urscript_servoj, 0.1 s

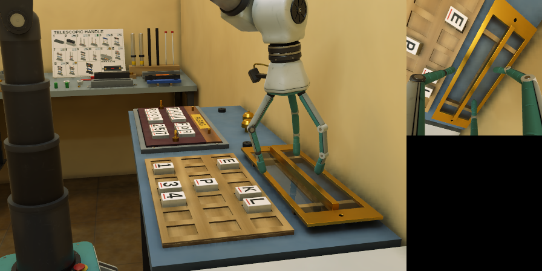R joints 36 72 -66 93 67 -58 34, 485 -540 50, 12 -3 -99, 98 -17 12, 107, tips 0 -60 200, 52 30 200, -52 30 200. Torso joints 524. Base. Camera 25 -1263 360, 34 90 -29, 94 -35 0
servoj([0.6341, 1.2528, -1.1457, 1.6314, 1.1673, -1.0208, 0.6003])
rq_move(98)
set_thumb([0.000, -0.060, 0.200])
set_index([0.052, 0.030, 0.200])
set_middle([-0.052, 0.030, 0.200])
set_torso([0.524])
set_base([0.000, 0.000, 0.0000])

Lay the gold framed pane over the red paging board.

servoj([0.6190, 1.2243, -1.1531, 1.5978, 1.1516, -0.9980, 0.5988])
set_middle([-0.053, 0.030, 0.200])
set_base([0.000, 0.000, -0.0001])
